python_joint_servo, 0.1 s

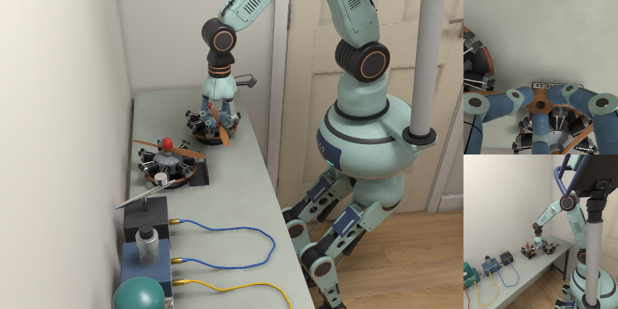R joints 0 10 115 1 45 -53, 401 -1 941, 0 1 -100, 62 78 1, 18, tips 0 -17 145, 15 7 145, -17 9 146. Torso joints 230. Base. Camera 762 1075 1618, -28 -77 -57, -94 35 0
arm.servo_j([0.007, 0.182, 2.010, 0.015, 0.778, -0.920])
arm.gripper.move(0.018)
arm.move_thumb(0.000, -0.017, 0.145)
arm.move_index(0.015, 0.007, 0.145)
arm.move_middle(-0.017, 0.009, 0.146)
torso.move(0.230)
base.move(0.000, 0.000, 0.000)

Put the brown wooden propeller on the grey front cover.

arm.servo_j([0.150, 0.153, 2.015, 0.033, 0.808, -1.074])
arm.gripper.move(0.004)
arm.move_thumb(0.000, -0.007, 0.140)
arm.move_index(0.001, 0.001, 0.138)
arm.move_middle(-0.001, 0.000, 0.137)
